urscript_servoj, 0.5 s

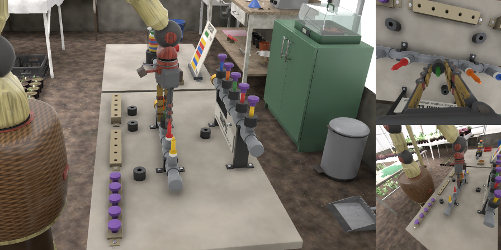R joints -12 7 36 100 0 36 -7, 514 101 108, -1 0 -100, -31 95 0, 35. Torso joints 249. Camera 505 -1079 697, 6 89 -46, 100 -5 4
servoj([-0.2014, 0.1305, 0.6237, 1.7533, 0.0081, 0.6352, -0.1221])
rq_move(188)
set_torso([0.249])

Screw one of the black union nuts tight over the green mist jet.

servoj([-0.2044, 0.1363, 0.6224, 1.7483, -0.0018, 0.6417, 0.9868])
rq_move(206)
